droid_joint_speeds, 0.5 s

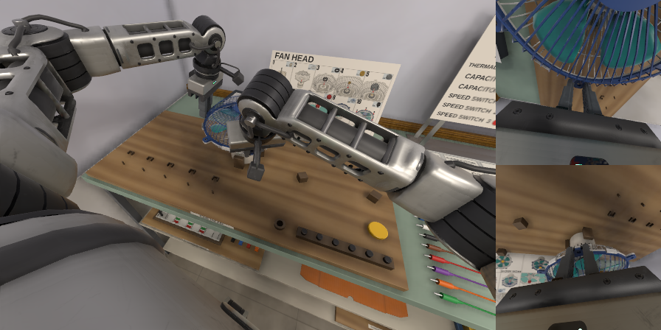R joints 75 -14 -78 84 -129 87 50, 398 212 166, 36 30 -89, -66 75 -2, 18. L joints 98 61 -98 84 -98 95 -57, 477 432 167, -3 23 -97, -98 -19 -1, 18. Torso joints 424. Base. Head 32 47. Camera 107 42 477, 58 36 -73, 53 -85 0

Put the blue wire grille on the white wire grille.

[0.00, 0.00, 0.00, 0.01, 0.00, 0.00, 0.01, 0.77, 0.00, 0.00, 0.00, 0.01, 0.00, 0.00, 0.00, 0.77, 0.000, 0.000, 0.000, 0.000, 0.00, 0.00]
